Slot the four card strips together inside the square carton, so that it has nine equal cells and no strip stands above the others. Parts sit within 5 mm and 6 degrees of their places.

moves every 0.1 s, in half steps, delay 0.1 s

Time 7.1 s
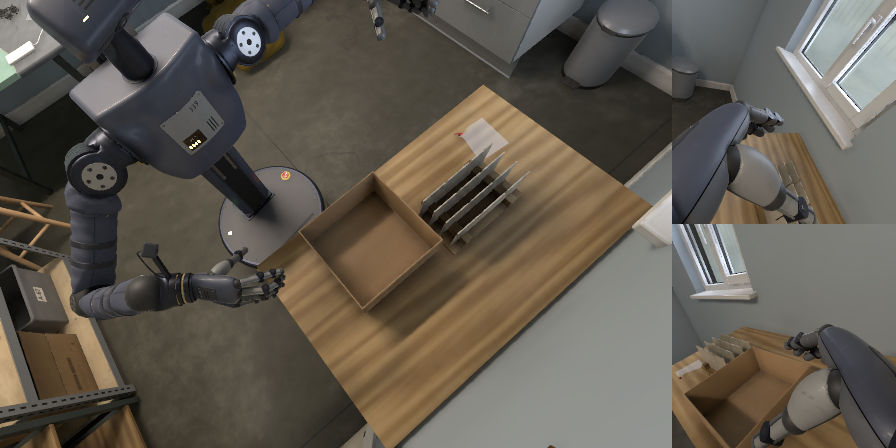C569 R435661289557557560581474448096t515488623i521606624m504606625r487607622l472604602e319683274 L516613392549540422416498446096t515512623i521394624m504394625r487393622l472396602e477637482

hold
B505500496
B518500488
B531499479
B536499475
L506504490 B530499480
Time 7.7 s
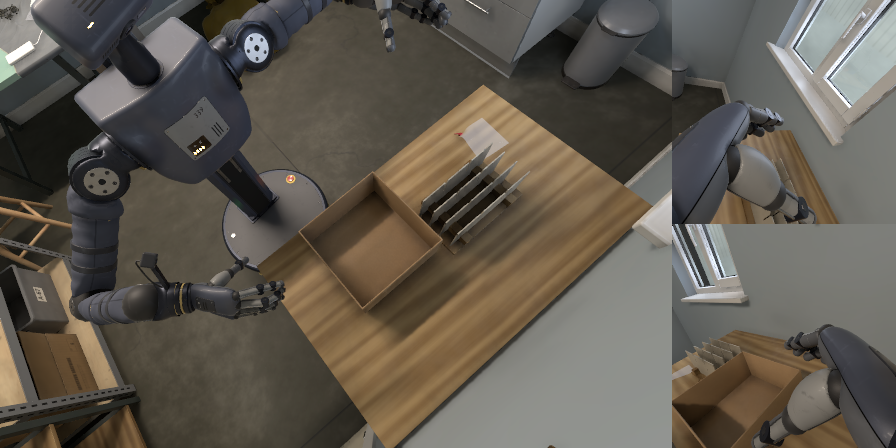C569 R437661280560557557579473444096t515488623i521606624m504606625r487607622l472604602e320683271 L522613379545540420413498450096t515512623i521394624m504394625r487393622l472396602e485637474

L496498502 B516500491
hold
hold
hold
hold
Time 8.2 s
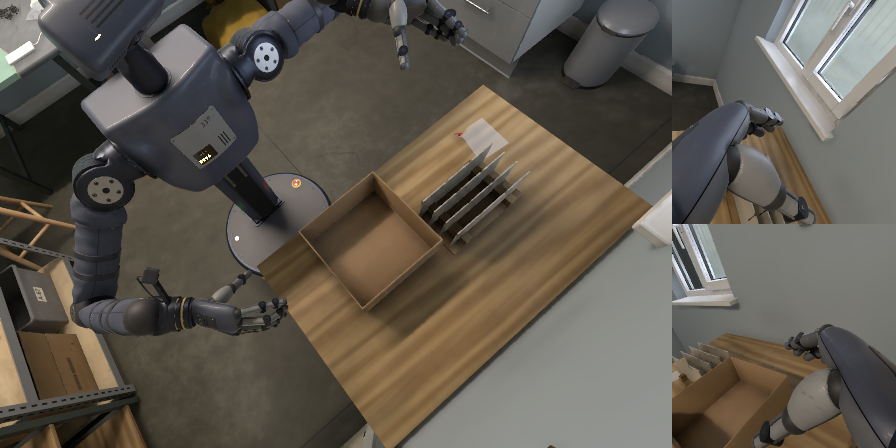C569 R438661275561557556577473442096t515488623i521606624m504606625r487607622l472604602e322683268 L526612372543540419412498452096t515512623i521394624m504394625r487393622l472396602e494637464

hold
hold
hold
hold
hold
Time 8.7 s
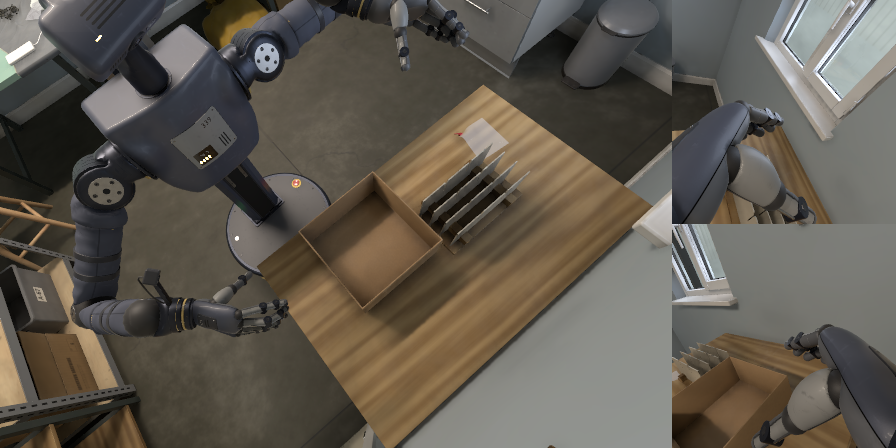C569 R438661274561557556577474442096t515488623i521606624m504606625r487607622l472604602e322683268 L526613371543540419412498452096t515512623i521394624m504394625r487393622l472396602e494637464

hold
R499498503502500499500
R501494506506500499500
R503490510514498497500e503498498
R506484515523496496500e503496496
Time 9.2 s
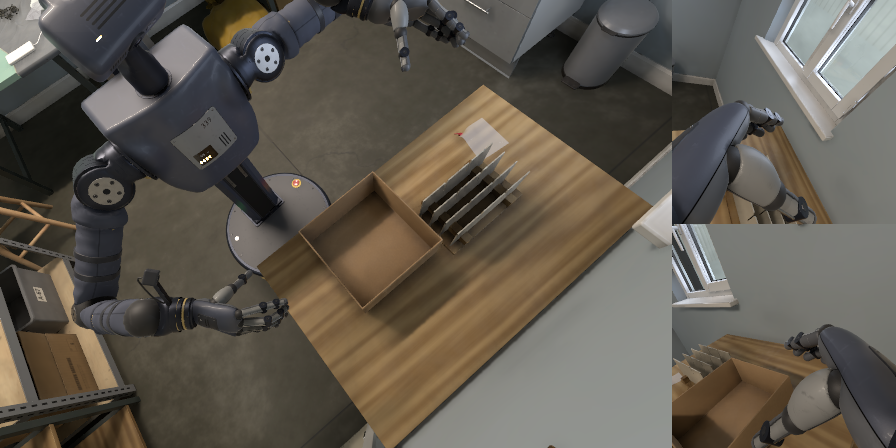C569 R439660275561554558577475442096t515488623i521606624m504606625r487607622l472604602e322683268 L526613371543540419412498452096t515512623i521394624m504394625r487393622l472396602e494637464

R506476519529496495500e504496495
R506470524538494495500e507498496
R507464526547494494500e507498496
R507456526554492495500e506498494
R506448524562490496500e508498493
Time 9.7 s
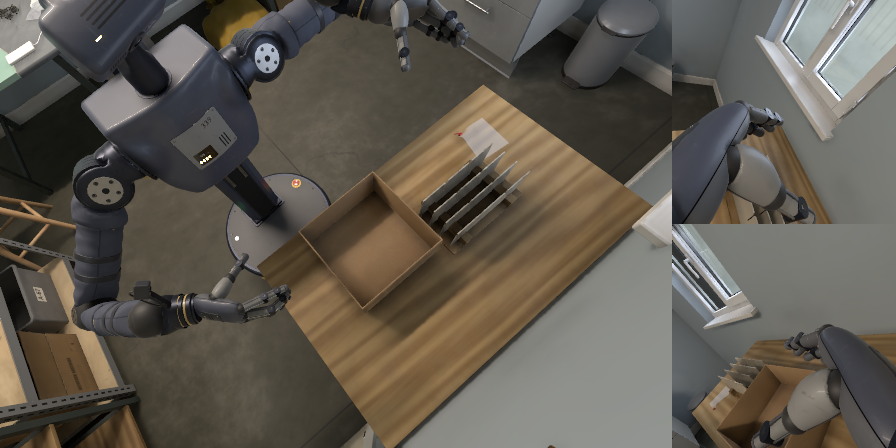C569 R440651281560528575579493440096t515488623i521606624m504606625r487607622l472604602e323682267 L526613371543540419412498452096t515512623i521394624m504394625r487393622l472396602e494637464

R505442522571490495500e510498494
R505438518579488498500e510498494
R506434510585486501500e514496492
R505432502591482504500e516496491
R507434492597480506500e516496491
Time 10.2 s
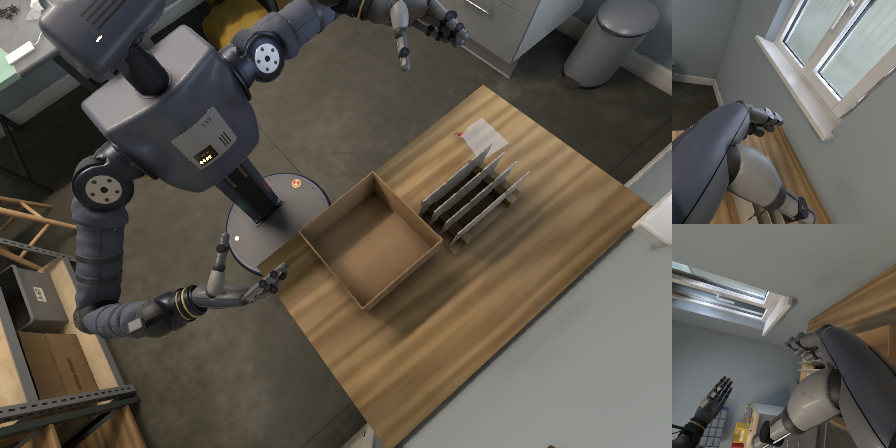C569 R442632286551468580586530458096t515488623i521606624m504606625r487607622l472604602e326681265 L526613371543540419412498452096t515512623i521394624m504394625r487393622l472396602e494637464

R508438482602476510500e518496492
R512444473606474514500e520494491
R519452464613470518500e519492489
R525466459616468520500
R530480456618464524500
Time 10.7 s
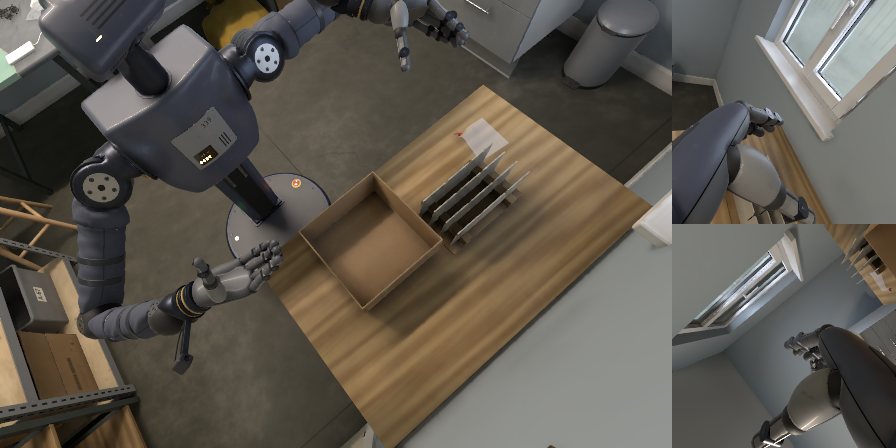C569 R445615277545415527582551526096t515488623i521606624m504606625r487607622l472604602e331679262 L526613371543540419412498452096t515512623i521394624m504394625r487393622l472396602e494637464

R537494455620462527500
R542510456619462530500
R546524463620462532500
R547538469619464533500
R546548477618466535500
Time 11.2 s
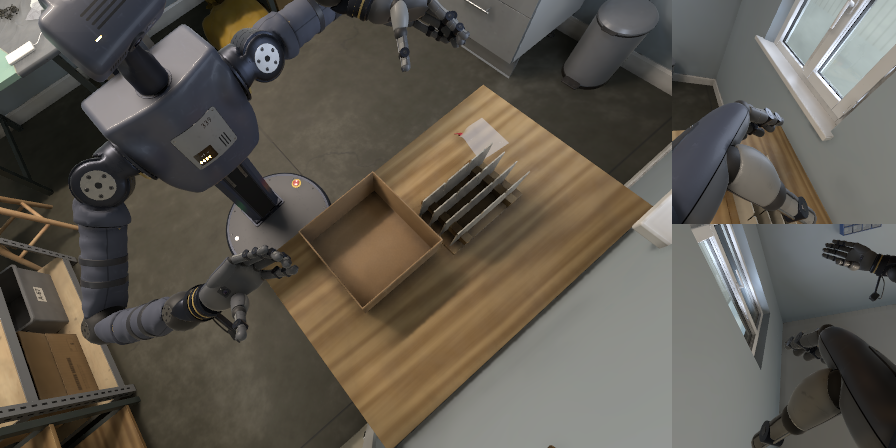C569 R457618263570443457552500585096t515488623i521606624m504606625r487607622l472604602e337677259 L526613371543540419412498452096t515512623i521394624m504394625r487393622l472396602e494637464

R541556484616470536500
R536562491613474538500
R529566495609480540500e508474486
R519566497605486540500e505472488
R509564500598492541500e499466487
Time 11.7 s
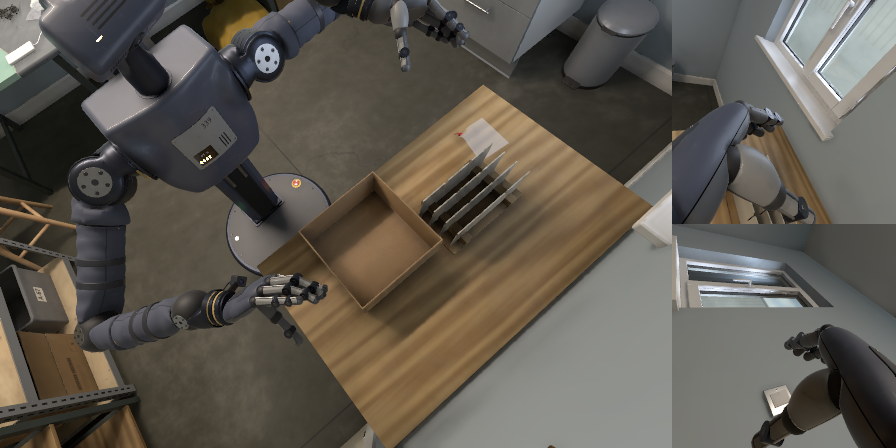C569 R468638260587524457547432557096t515488623i521606624m504606625r487607622l472604602e341670255 L526613371543540419412498452096t515512623i521394624m504394625r487393622l472396602e494637464

R499560498592498543500e495460487
R491556500588502543500e493460488
R483548503582506541500e492464490
R478542501577510540500e491464491
R474536503569512537500e489464492
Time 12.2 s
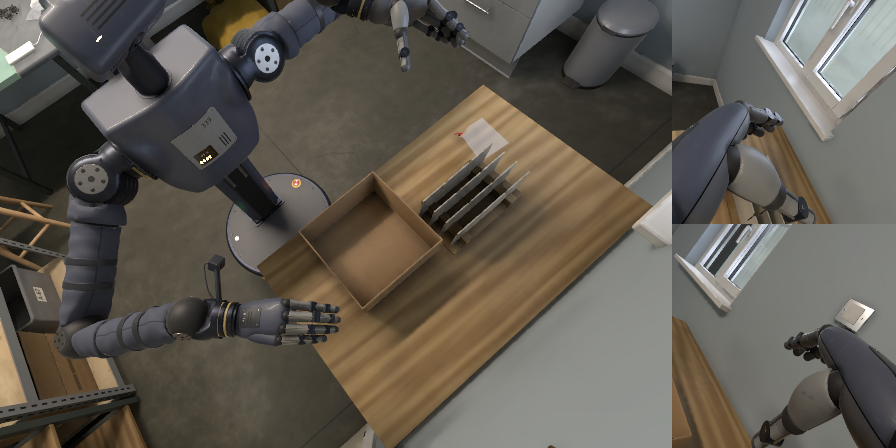C569 R466655261567574501574433495096t515488623i521606624m504606625r487607622l472604602e340660252 L526613371543540419412498452096t515512623i521394624m504394625r487393622l472396602e494637464

R471530505562514534500e485466494
R469522506557514533500e486472496
R471516505551514531500e489476497
R473512506544512526500e492478498
R476510506538510523500e490482499
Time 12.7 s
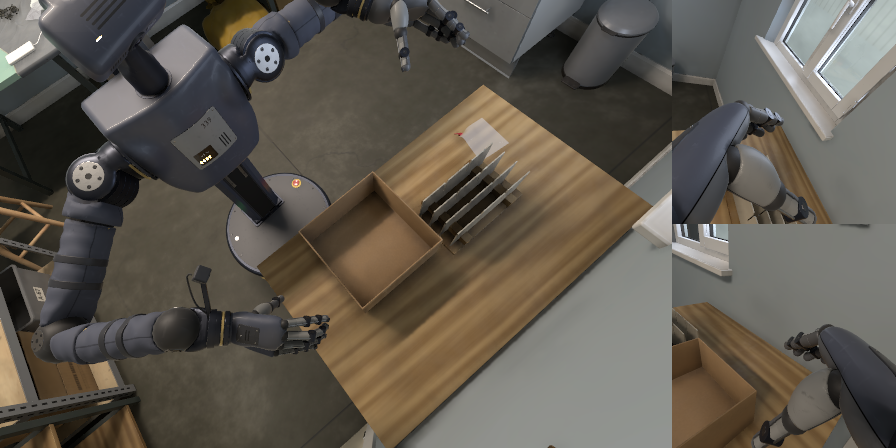C569 R457662264545581538586473457096t515488623i521606624m504606625r487607622l472604602e337652251 L526613371543540419412498452096t515512623i521394624m504394625r487393622l472396602e494637464

R478506505531510519500e493484499
R482502505525508516500e497486499
R487502505520506512500e497488499
R492502502514504508500
R496500500
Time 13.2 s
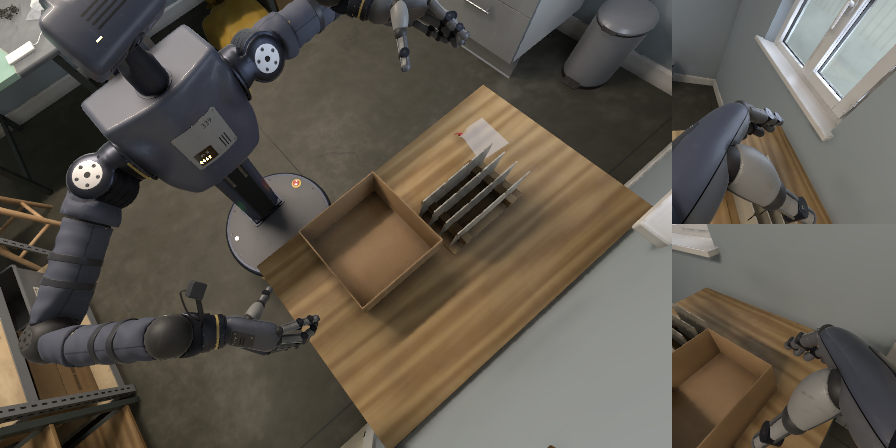C569 R452663266537575555584498446096t515488623i521606624m504606625r487607622l472604602e335648250 L526613371543540419412498452096t515512623i521394624m504394625r487393622l472396602e494637464

R498500501501500502500
hold
hold
Rt500501501i500499501m500498500r500498500l500499501 L505506497502504499500t500499500i500501500m500502500r500502500l500501501
Rt500510501i500490501m500490500r500490500l500493504 L510514492503508498500t500490501i500510501m500510500r500510500l500507504
Rt500512501i500487501m500488500r500488500l500492504 L517526486506514499500t500488501i500513501m500512500r500512500l500508504
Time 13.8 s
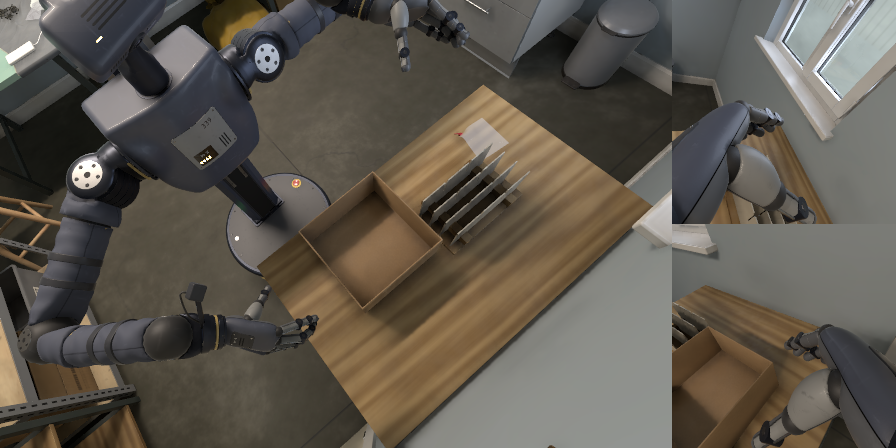C569 R451663266536574556584500446096t515488623i521605624m504606625r487606622l472604602e335648250 L526613371542540419412498453096t515512623i521395624m504394625r487394622l472396602e494638464

Rt500515501i500487500m500488500r500488500l501492504 L523536480510520497500t500485501i500513501m500512500r500512500l501508504
Rt500513500i500488500m500488500r500488500l501492503 L530544476511524496500t500487500i500512500m500512500r500512500l501508503
Rt500512500i500488500m500488500r500488500l500492503 L534548474512526498500t500488500i500511500m500512500r500512500l500508503
Rt500513500i500488500m500488500r500488500l500491502 L533550473514528497500t500488500i500510500m500512500r500512500l500509502
Rt500512500i500488500m500488500r500488500l500486501 L533550473513528495500t500488500i500511500m500512500r500512500l500514501
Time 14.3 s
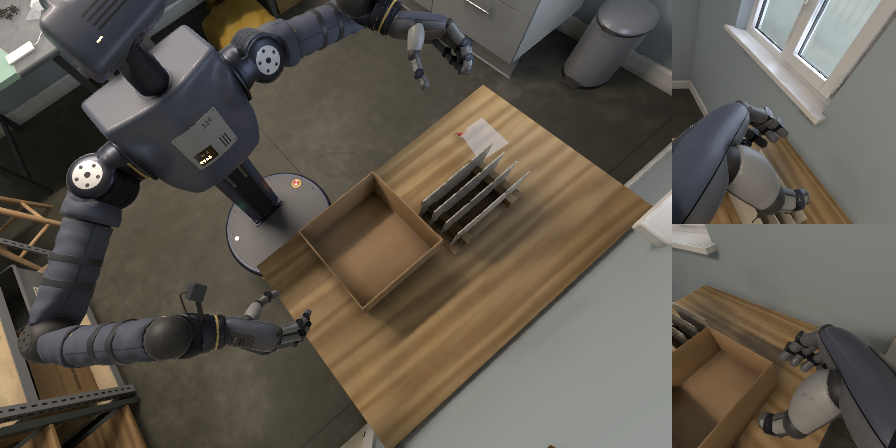C569 R452663266536574556584500446062t515509624i521584625m504586625r488586622l473591608e335648250 L533624365527547416404504471062t515491624i521415626m504414625r488414622l473409608e496656458

Rt500510500i500488500m500488500r500488500l500488500 L533550473513526495500t500490500i500512500m500512500r500512500l500512500
Rt500509500i500488500m500488500r500488500l500490499 L533550473513526495500t500491500i500513500m500512500r500512500l500510499
Rt500509500i500495500m500488500r500489500l500490500 L533548473511528496500t500491500m500511500r500511500l500510500e493510504
Rt500508500i500495500m500495500r500495500l500493500 L535550472512528498500t500491500i500506500m500505500r500505500l500507500e499494503
Rt500503500i500497500m500496500r500496500l500495500 L533548473513528495500t500497500i500504500m500504500r500504500l500505500
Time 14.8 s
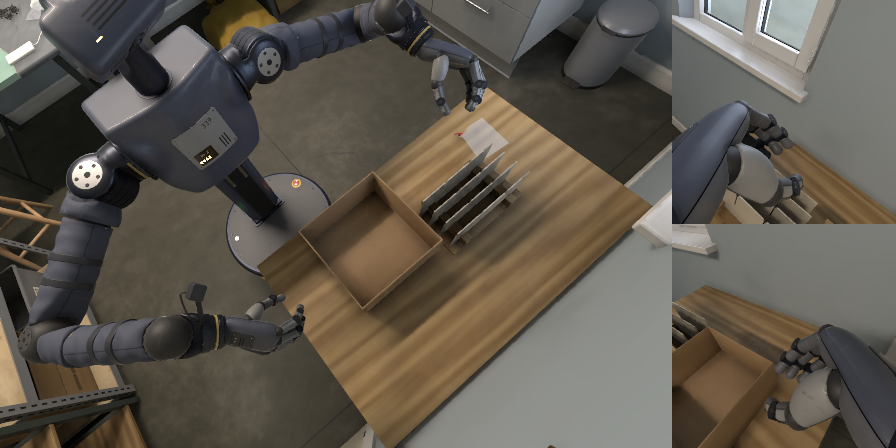C569 R452663266536574556584500446027t515525625i521567625m504567626r488567622l472573609e335648250 L541638357507557418401510498028t515476625i521433626m504433625r488432622l472427609e494664457

R500500500i500499500m500499500l500496500 L533548473513528495500i500502500m500501500l500504500
Rt500505498i500497499m500497499 L535548472513526495500t500496499i500504499m500503499
Rt500502500i500499500m500499500 L534548470513526495500t500498500i500500499m500501500
Rt500504499i500497499m500499499 L534548470514526497500t500496499i500502499
Rt501507498i500496499m500498499 L534550470514528497500t500500501i500498500
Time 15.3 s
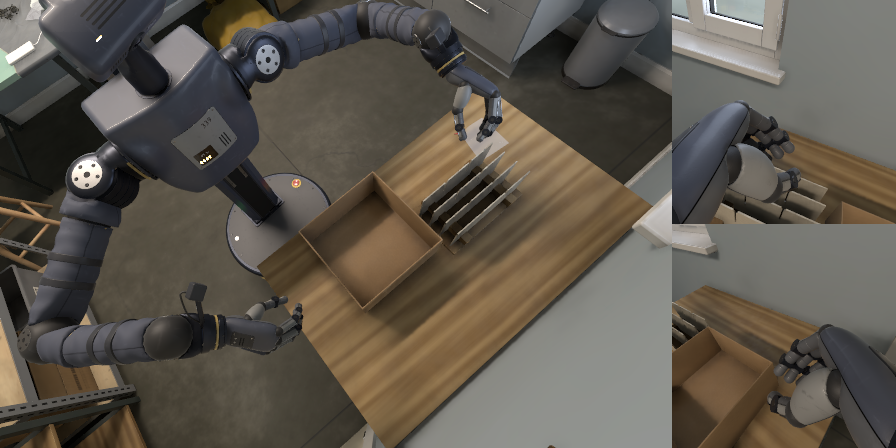C569 R452663266536574556584500446017t515531624i521563625m504563625r488564622l472566609e335648250 L550652350489567427404512525017t515470624i521438625m504437625r488436622l472434609e497661454

Rt500499500i500501500m500501500 L534550470513528495500
Ri500502501m500501501 L532550471513528495500t500501500
L532548471513528495500
L531548469513526495500
L531550469513526495500
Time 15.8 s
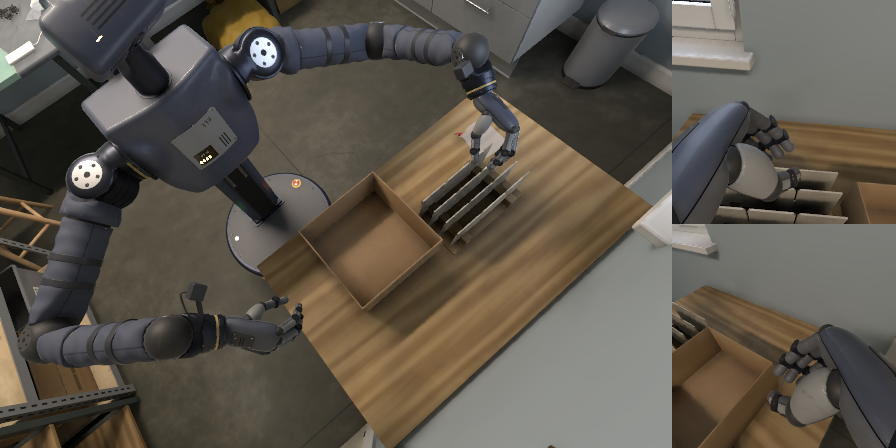C569 R452663266536575556584500446018t515531624i521563625m504563625r488564622l472566609e335648250 L558666342474576441415511551018t515470624i521436625m504437625r488436622l472434609e503667439

L534550470513528495500
L533550468513528495500
L529550470513526495500
L527550474511524496500
L524548477511520496500
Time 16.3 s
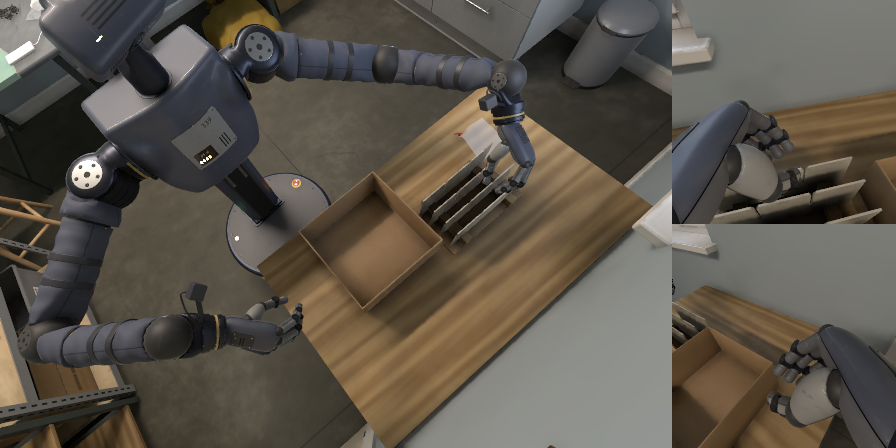C569 R452663266536575556584500446018t515530624i521563625m504563625r488564622l472566609e335648250 L566680334464584459432506573018t515470624i521436625m504437625r488436622l472434609e509667418

L516540484508514498500
L509530491503508498500
L503516498
hold
hold
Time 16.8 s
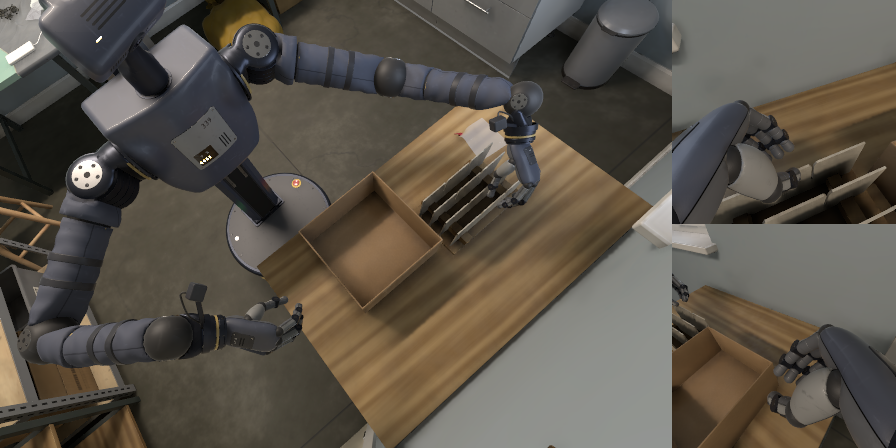C569 R452663266536574556584500446018t515530624i521563625m504563625r488564622l472566609e335648250 L570690331460586468441502581018t515470624i521436625m504437625r488436622l472434609e510665407

hold
hold
L499514498502500499500
L497530499
L497542499
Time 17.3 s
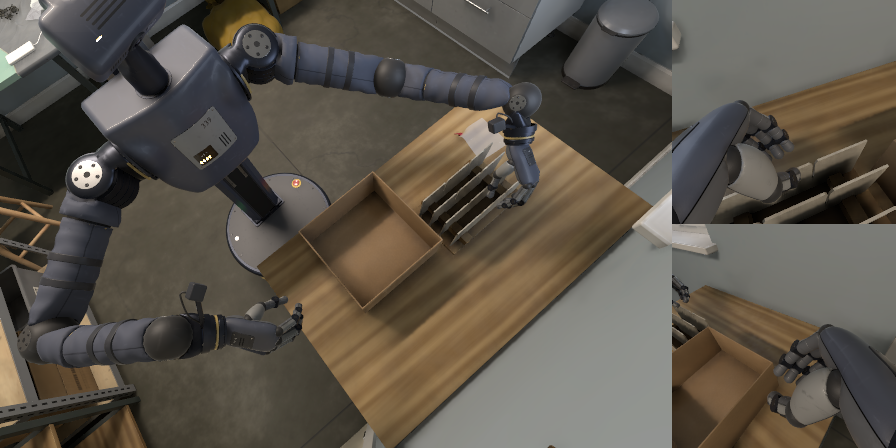C569 R452663266536574556584500446018t515530624i521563625m504563625r488564622l472566609e335648250 L570692331461587469441502581018t515470624i521436625m504437625r488436622l472434609e510665407

L500544500
L500542500
L500534500
L499518498
L500504500
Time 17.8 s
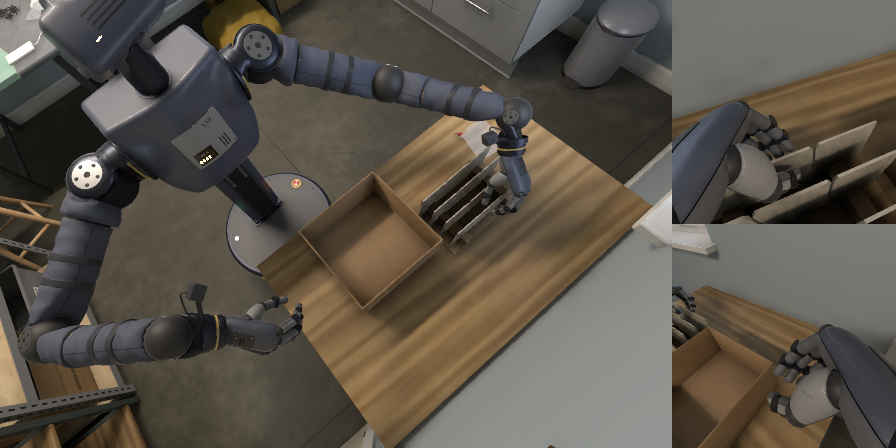C569 R452663266536574556584500446018t515530624i521563625m504563625r488564622l472566609e335648250 L570702331461587469441502581018t515470624i521436625m504437625r488436622l472434609e508669406

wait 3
L500500500t500496500i500504500m500505500r500505500l500505500
hold
Lt500496500i500504500m500506499r500506500l500506500
Lt500496500i500504500m500506499r500506500l500506500
Li500504500m500505500r500505500l500506500
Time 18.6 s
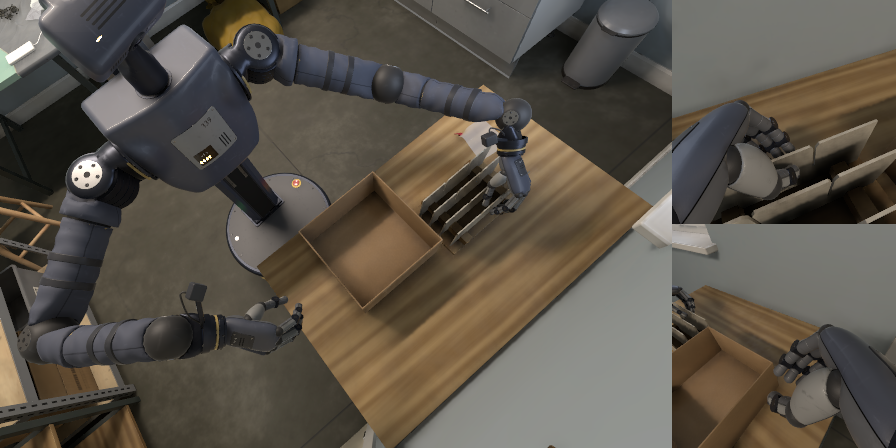C569 R452663266536574556584500446018t515530624i521563625m504563625r488564622l472566609e335648250 L570702331461587469441502581010t515466624i521440625m504442625r488441622l472440609e508669406

Lt500496500i500504500m500504500r500506500l501506500
Lt500496500i500504500m500504500
Lt500496500i500504500
Lt500501500i500505500m500499500
Lt500496498i500501499m500501499r500502499l500502500
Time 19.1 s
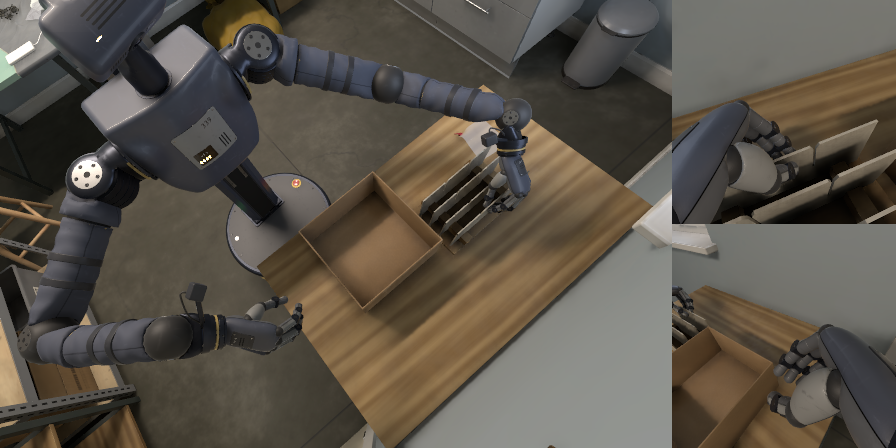C569 R452663266536574556584500446018t515530624i521563625m504563625r488564622l472566609e335648250 L570702331461587469441502581001t515462625i521446625m504447626r487448622l473447609e508669406

Lt500491497i500502499m500502499
Li500501499
Lt501492498
Lt501494498
Lm500503499r501502499
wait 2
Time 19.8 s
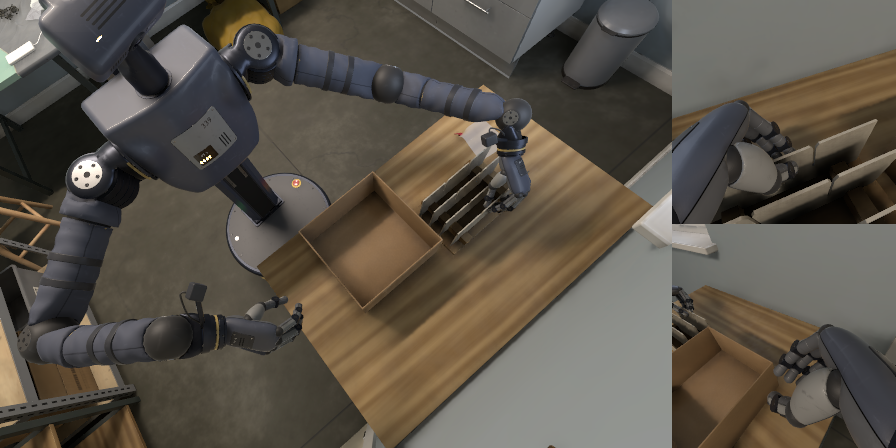C569 R452663266536574556584500446018t515530624i521563625m504563625r488564622l472566609e335648250 L570702331461587469441502581000t515461624i521446625m504447625r487449622l473449610e508669406

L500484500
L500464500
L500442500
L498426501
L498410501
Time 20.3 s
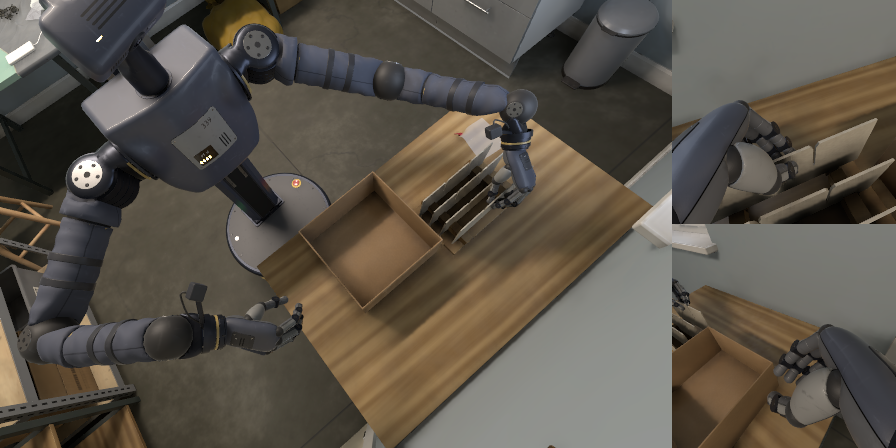C569 R452663266536574556584500446018t515530624i521563625m504563625r488564622l472566609e335648250 L570693331461587469441502581000t516461624i521446625m504448625r488449622l473449610e509667406

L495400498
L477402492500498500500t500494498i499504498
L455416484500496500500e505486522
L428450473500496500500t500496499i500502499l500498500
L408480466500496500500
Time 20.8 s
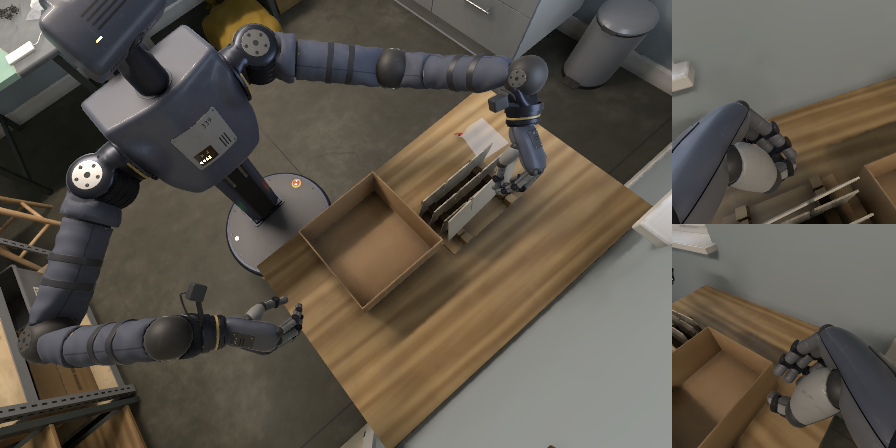C569 R452663266536574556584500446018t515530624i521563625m504563625r488564622l472566609e335648250 L563669328462587468439503579000t515458623i521447625m504450625r488450621l473449610e511660409

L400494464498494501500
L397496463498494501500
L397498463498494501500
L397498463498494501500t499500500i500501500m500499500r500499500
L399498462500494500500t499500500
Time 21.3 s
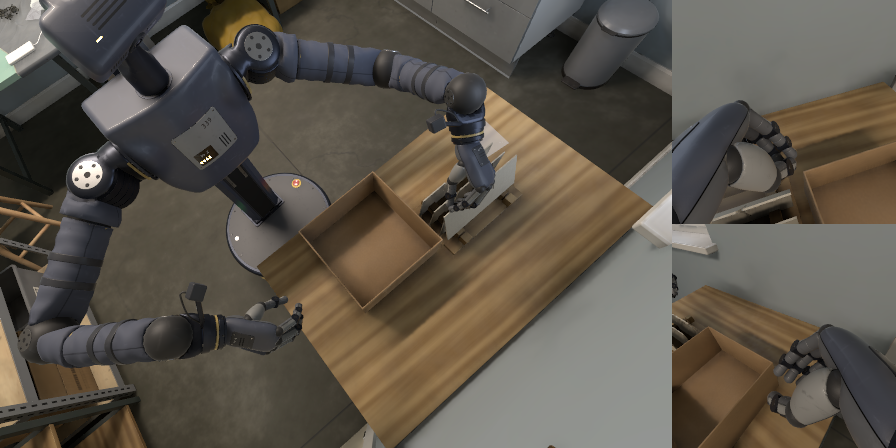C569 R452663266536574556584500446018t515530624i521563625m504563625r488564622l472566609e335648250 L538668319465587466435503576000t516457623i521447625m504450625r488450621l473447610e509667416

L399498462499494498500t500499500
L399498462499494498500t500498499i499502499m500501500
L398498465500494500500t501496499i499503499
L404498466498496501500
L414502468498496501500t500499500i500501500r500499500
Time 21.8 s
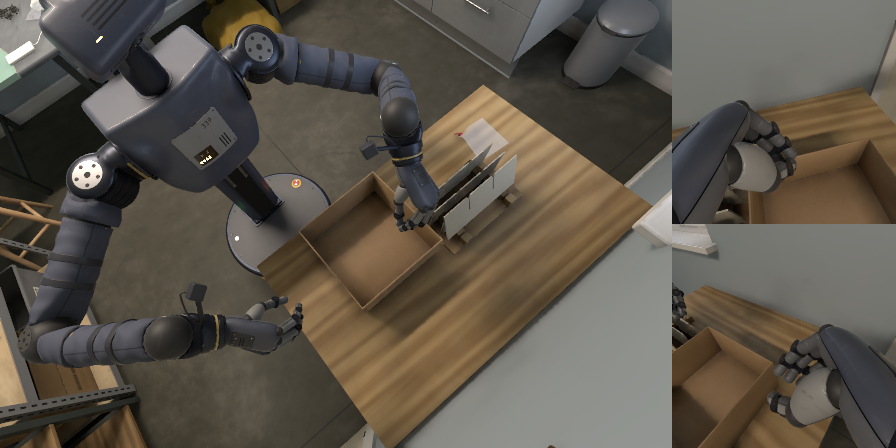C569 R452663266536574556584500446018t515530624i521563625m504563625r488564622l472566609e335648250 L508667308468587463430505571000t515457623i521446625m504449625r488449621l473447610e507672412

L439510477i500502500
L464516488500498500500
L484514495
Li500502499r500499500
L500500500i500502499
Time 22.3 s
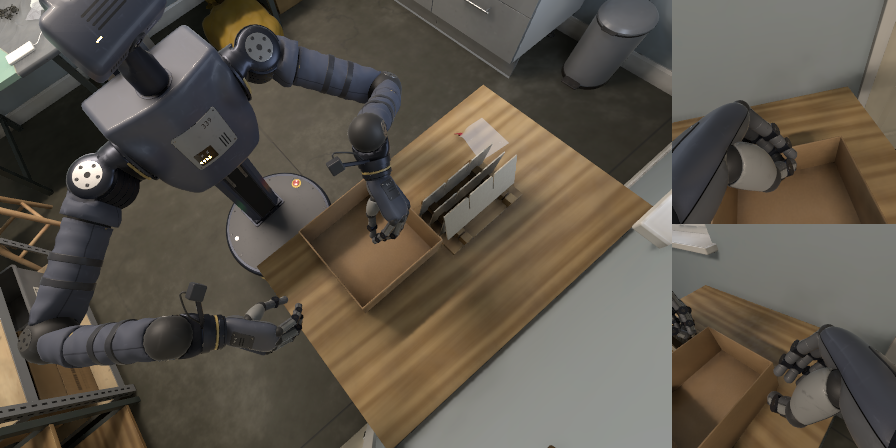C569 R452663266536574556584500446018t515530624i521563625m504563625r488564622l472566609e335648250 L496670304469587461428505570000t515458624i521447626m504450625r488448621l473447610e506675406

hold
hold
L516502507t500499500i500500499m500499500r500498500l500498500
L535504517500502500500t500506501i500494501m500493501r499492501l499492500
L559508532501504502500t500514501i500490501m500486501r499486501l499486500e505488550
L579510543501506502500t500516500i500487500m500489499r500490500l499486500
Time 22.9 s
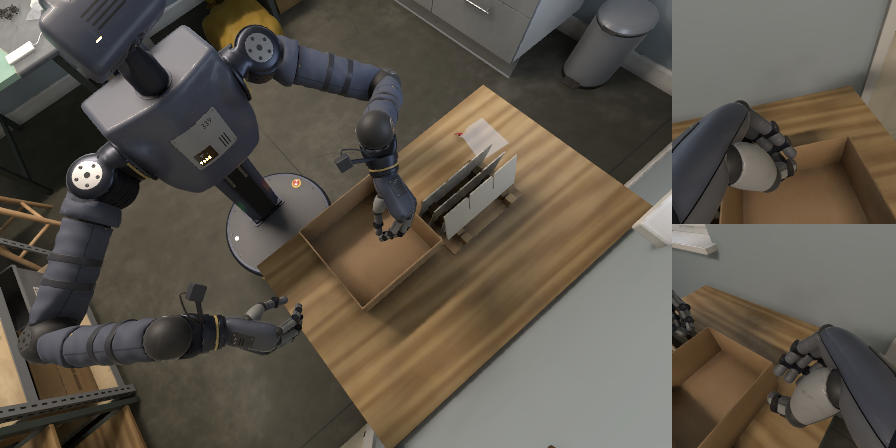C569 R451663266536574556584500446018t515530624i521563625m504563625r488564622l472566609e335648250 L501670306468587462429505570001t515461624i521444626m504445625r487443622l472442610e506675409

L593510549498506501500t500511500m500489500r500491500l501491500
L597512551498506501500l501495500
L597512551501506502500r500497500
L597512551501508502500i500499500
L599512550500508500500
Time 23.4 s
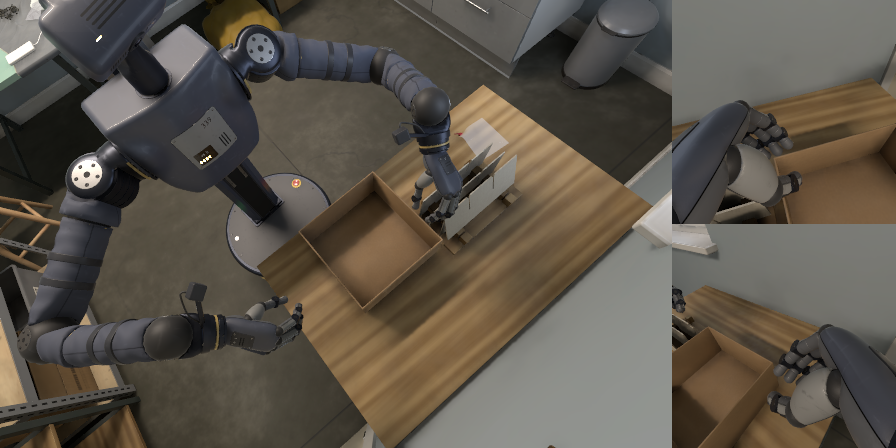C569 R452663266536574556584500446018t515530624i521563625m504563625r488564622l472566609e335648250 L527674320464586464434504575027t515474624i521432625m504432625r487431622l473430610e506671423

L599514550500506500500
L597512551501506502500
L594514551501506502500
L590520546500506500500
L580526541500506500500
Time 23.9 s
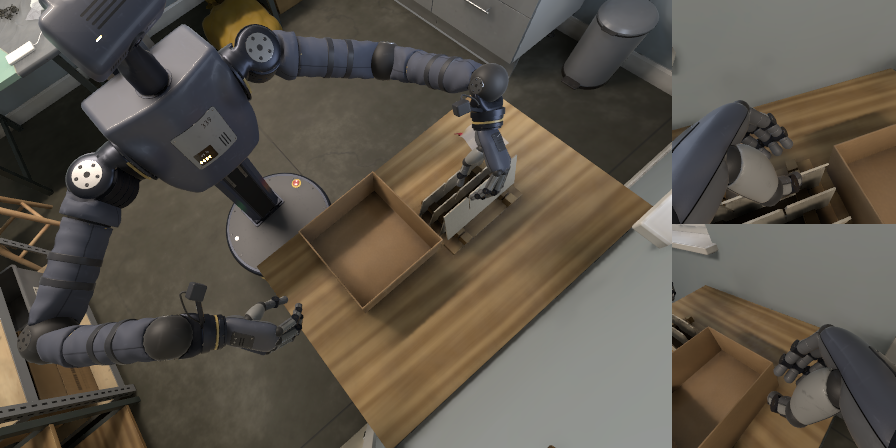C569 R452663266536574556584500446018t515530624i521563625m504563625r488564622l472566609e335648250 L553677334461586467439503579028t515475624i521432625m504432625r487431622l473430610e508668424

L554530527
L529530516
L510520506
hold
L500500500
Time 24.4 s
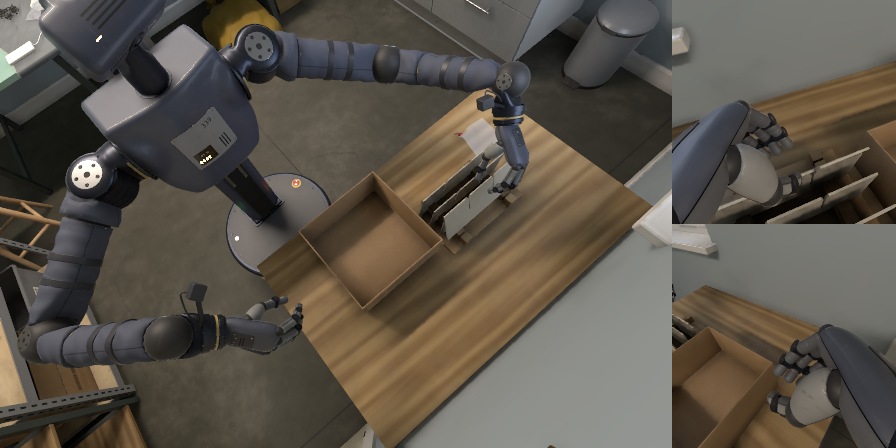C569 R452663266536574556584500446018t515530624i521563625m504563625r488564622l472566609e335648250 L563684339460586467440503580028t515475624i521432625m504432625r487431622l473430610e509667420

hold
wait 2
L495510503t500498500m500501500r500504500l500504500
L493524504t500494499i500502500m500502500
L495536503t500497500m500504500
L496540500t500498500i500501500m500501500
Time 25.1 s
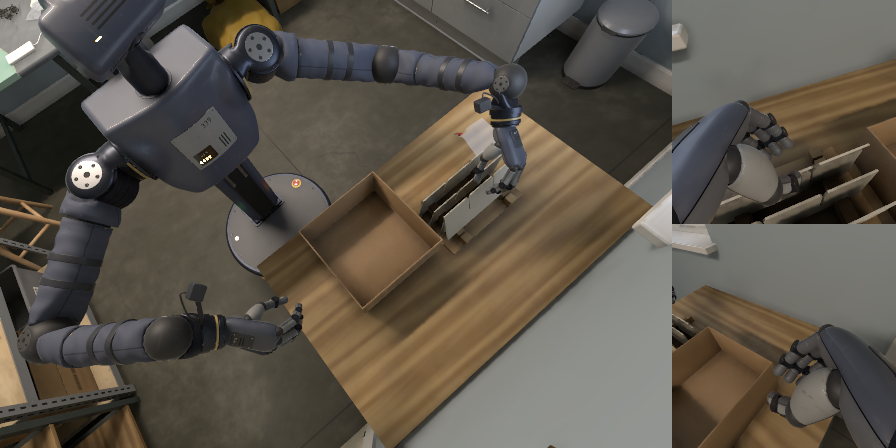C569 R452663266536574556584500446018t515530624i521563625m504563625r488564622l472566609e335648250 L563686339460586468440503580027t515474624i521432625m504432625r487433622l472432610e508668421

L497538499t500494499i500503499m500502499
L501528497t500499500i500501500m500501500
L501516497t500497499i500502500m500502500
Lt500502500i500498500m501500500
Lt500503501i500501501
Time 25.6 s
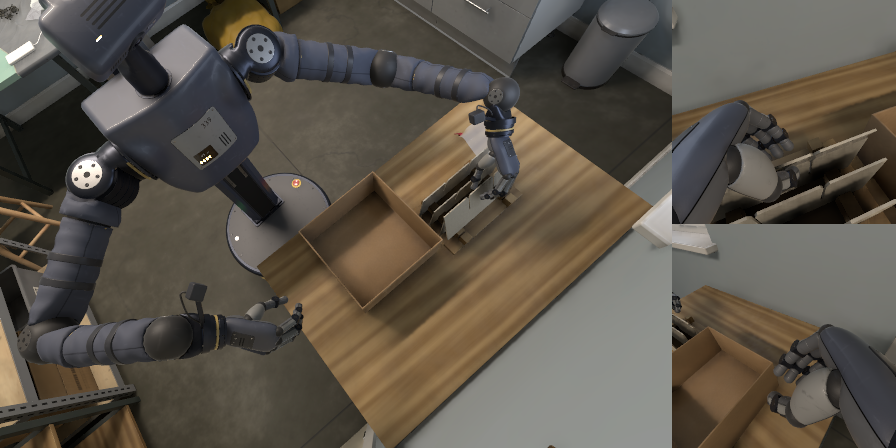C569 R452663266536574556584500446018t515530624i521563625m504563625r488564622l472566609e335648250 L562695339460586467440503580018t515468624i521435625m504436625r487435622l472433610e506672421

Lt500503501
Lm499500500
Lm499500500
Li500500499
hold
Lt500496500i500506500m500504500r500504500l500505500
L504500495t500495500i500504500r500505500l500506500
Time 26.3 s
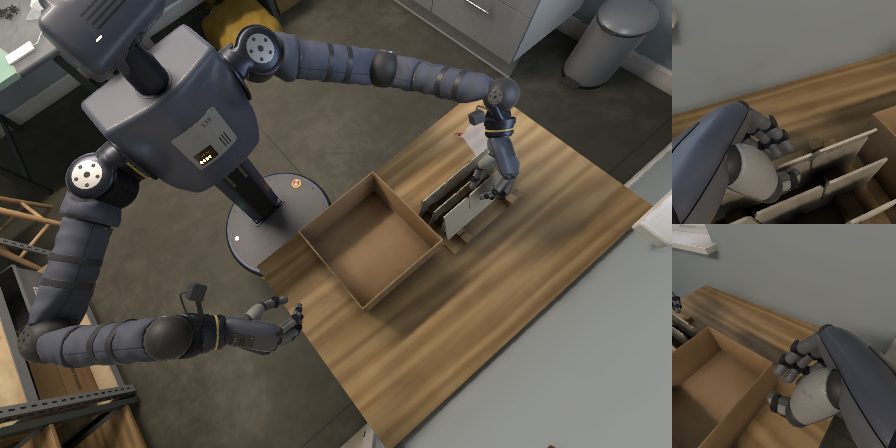C569 R452663266536574556584500446018t515530624i521563625m504563625r488564622l472566609e335648250 L562695339460586468440503580020t515471624i521436625m504436625r487435622l472433610e506672421

L509500491t500495500i500505500m500505500r500505500l500506500
L511500487t500495500i500506500m500505500r500505500l500506500
L510500485t500496500i500505500m500505500r500505500l500506500
L510500485t500495500i500506500m500505500r500505500l500506499
L510500485t500495500i500505500m500505500r500505500
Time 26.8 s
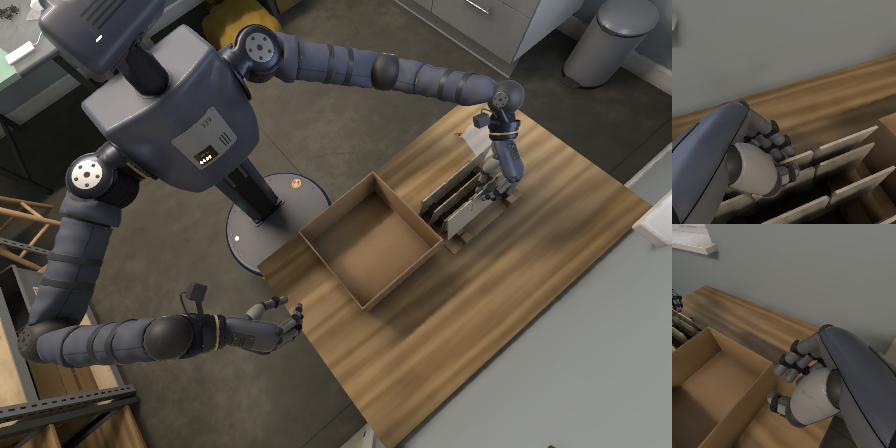C569 R452663266536574556584500446018t515530624i521563625m504563625r488564622l472566609e335648250 L564695336460586467440503580005t515464624i521444626m504443625r487443622l472443610e507671417

L510500485t500495500m500505500r500505500
L509500488t500496499i500503499m500500499r500506500l500503500
L506500494t501492497i499504498m500500499r500504500
Lr500502499
L500502500t500489497i500506498m501503500r501503499l501503500
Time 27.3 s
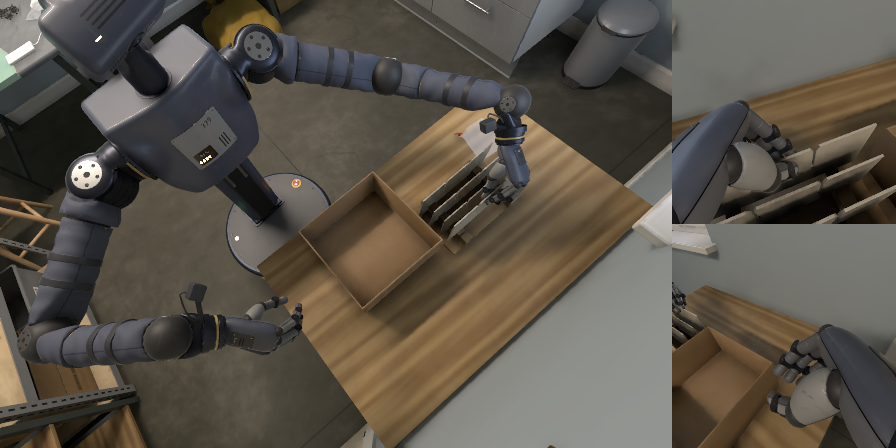C569 R452663266536574556584500446018t515530624i521563625m504563625r488564622l472566609e335648250 L567695333460586468440503580000t515462625i521447626m504446625r487449623l472448609e508669412

Lt500490497i500507498
Lr500502499
Lt500491497r500502499
hold
hold
L500484500
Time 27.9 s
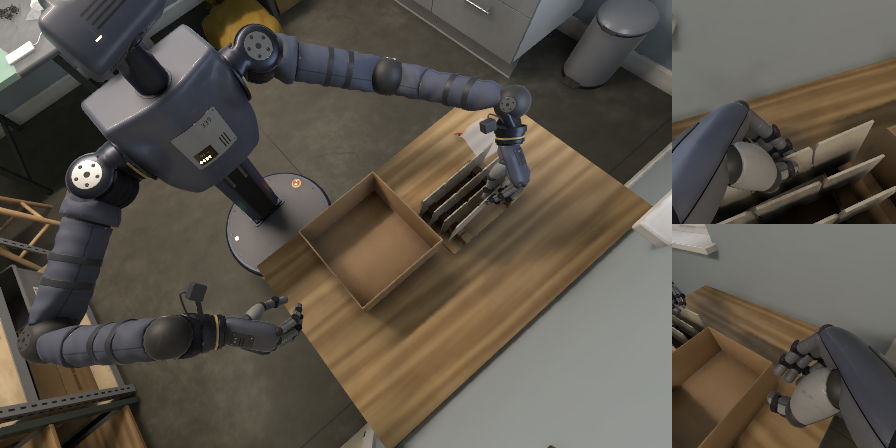C569 R452663266536574556584500446018t515530624i521563625m504563625r488564622l472566609e335648250 L567695333460586467440503580000t516461625i521447626m505448625r487450622l473451609e508669412

L500466500
L502440499
L497424499
L489408497
L474406489e509466509
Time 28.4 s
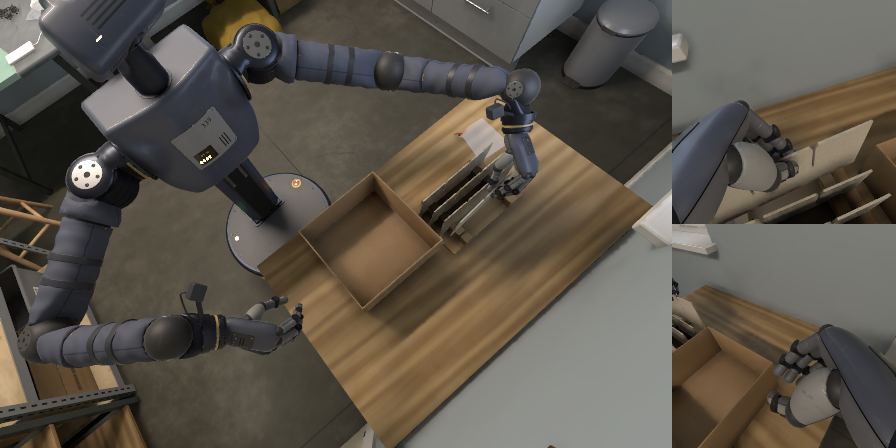C569 R452663266536574556584500446018t515530624i521563625m504563625r488564622l472566609e335648250 L567683333460586467440503580000t516461625i521447626m505448625r487450622l473451609e510665412

L446430477500496500500
L417462466500494500500
L400484459500494500500
L396492457500494500500
L399496458501494502500
